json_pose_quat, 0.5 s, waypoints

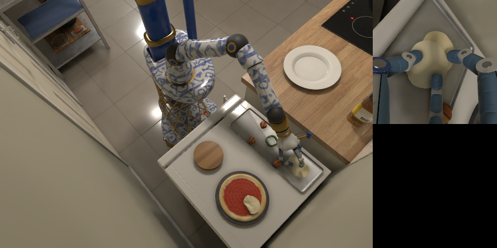R 774 215 26, 74 7 -67, 34 -90 28, 37, tips 0 -28 147, 24 14 147, -19 15 145. Base. Camera 869 -254 1135, -42 11 -90, 47 88 -11
{"arm": {"position": [0.774, 0.215, 0.026], "rotation": [0.059, 0.887, 0.216, 0.404], "gripper": 0.037, "thumb": [0.000, -0.028, 0.147], "index": [0.024, 0.014, 0.147], "middle": [-0.019, 0.015, 0.145]}, "base": [0.000, 0.000, 0.000]}

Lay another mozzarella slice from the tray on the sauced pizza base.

{"arm": {"position": [0.775, 0.216, 0.021], "rotation": [0.057, 0.888, 0.216, 0.402], "gripper": 0.019, "thumb": [0.000, -0.011, 0.147], "middle": [-0.011, 0.006, 0.146]}}
